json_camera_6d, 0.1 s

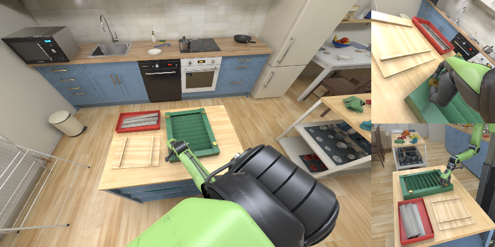R -92 184 828, 0 62 79, -52 -67 52, 9, tips 15 31 107, 20 65 108, 7 44 71, -10 41 64. Base. Head -35 52. Camera 818, 0 -62 -79
{"arm": {"position": [-0.092, 0.184, 0.828], "rotation": [-0.853, 0.411, -0.323, -0.523, -0.672, 0.525], "gripper": 0.009, "thumb": [0.015, 0.031, 0.107], "index": [0.020, 0.065, 0.108], "middle": [0.007, 0.044, 0.071], "ring": [-0.010, 0.041, 0.064]}, "base": [0.000, 0.000, 0.000], "head": [-0.609, 0.906]}

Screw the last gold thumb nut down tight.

{"arm": {"position": [-0.093, 0.183, 0.829], "rotation": [-0.853, 0.411, -0.323, -0.522, -0.671, 0.526], "gripper": 0.000, "thumb": [0.020, 0.032, 0.105], "index": [0.018, 0.062, 0.107], "middle": [0.007, 0.044, 0.070], "ring": [-0.010, 0.041, 0.063]}, "base": [0.000, 0.000, 0.000], "head": [-0.608, 0.906]}
